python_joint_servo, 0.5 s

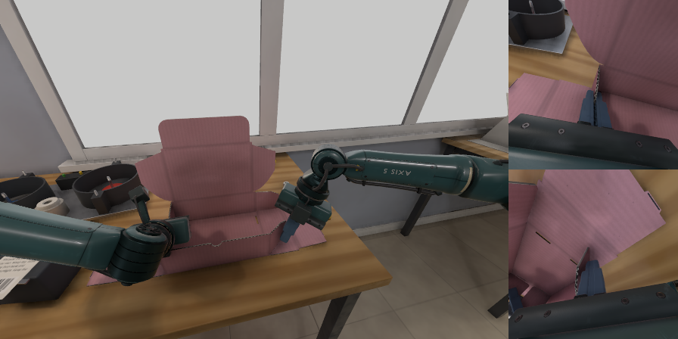R joints 96 56 -96 115 -76 70 -90, 410 -158 834, 0 34 -94, -55 -78 -29, 0. L joints 111 29 -125 127 -148 78 -62, 495 115 849, 83 4 -55, 5 -100 0, 2. Torso joints 249. Base. Head -12 30. Camera 115 -19 1202, 85 -18 -50, -21 -98 0
right.servo_j([1.677, 0.976, -1.684, 2.002, -1.332, 1.229, -1.575])
right.gripper.move(0.000)
left.servo_j([1.932, 0.514, -2.179, 2.225, -2.578, 1.361, -1.084])
left.gripper.move(0.002)
torso.move(0.249)
base.move(0.000, 0.000, 0.000)
head.move(-0.207, 0.524)

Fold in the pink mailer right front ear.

right.servo_j([1.678, 0.821, -1.689, 1.873, -1.327, 1.214, -1.762])
left.servo_j([1.904, 0.506, -2.198, 2.204, -2.602, 1.340, -1.077])
left.gripper.move(0.000)
torso.move(0.247)
